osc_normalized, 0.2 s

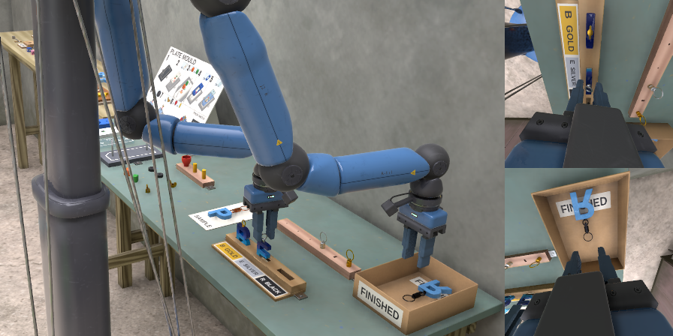R 515 -350 118, 0 0 -100, -1 -100 0, 34. L 321 -55 87, 0 0 -100, 98 -18 0, 22. Base. Camera -550 -1223 860, 53 75 -38, 83 -56 5

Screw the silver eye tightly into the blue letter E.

[0.000, 0.000, 0.000, 0.000, 0.000, 0.000, 0.28, 0.000, 0.000, 0.000, 0.001, 0.000, 0.671, 1.00, 0.000, 0.000, 0.000]
